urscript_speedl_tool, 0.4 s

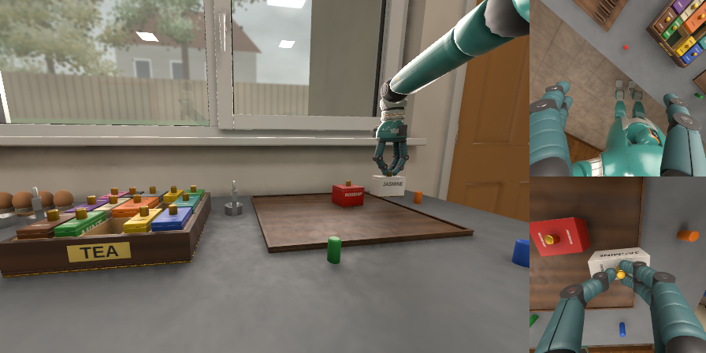R 383 78 604, 2 100 1, 98 -3 19, 3, tips 0 -10 145, 12 10 146, -12 11 146. L -378 -211 71, 0 100 0, 69 0 72, 126, tips 0 75 145, 12 -74 147, -12 -74 147. Base. Head -46 9. Camera 205, 0 16 99, 100 0 0

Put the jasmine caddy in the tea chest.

speedl(in_tool([-0.006, -0.102, -0.161, 0.00, 0.01, -0.06]), a=5) # right
rq_move(255) # right
set_thumb([0.000, 0.000, 0.000]) # right
set_index([0.000, 0.000, 0.000]) # right
set_middle([0.000, 0.000, 0.000]) # right
speedl(in_tool([0.000, 0.000, 0.000, 0.00, 0.00, 0.00]), a=5) # left
rq_move(0) # left
set_thumb([0.000, 0.000, 0.000]) # left
set_index([0.000, 0.000, 0.000]) # left
set_middle([0.000, 0.000, 0.000]) # left
set_base([0.000, 0.000, 0.000])
set_head([0.00, 0.00])
